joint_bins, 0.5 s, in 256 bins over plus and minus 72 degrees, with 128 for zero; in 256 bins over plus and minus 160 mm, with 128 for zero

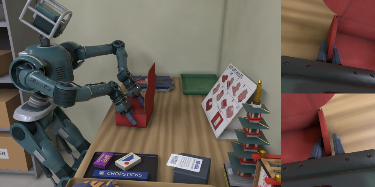R joints 85 33 -100 106 45 -75 83, 541 -116 35, 59 -5 -80, -1 -100 5, 25. L joints 98 33 -117 107 49 -60 91, 546 127 32, 60 -1 -80, -1 -100 0, 9. Torso joints 315. Base. Camera 807 -1247 617, -19 92 -35, 98 20 -1

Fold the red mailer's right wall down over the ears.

129 134 127 124 130 137 119 58 125 118 131 118 131 125 129 18 128 128 128 128
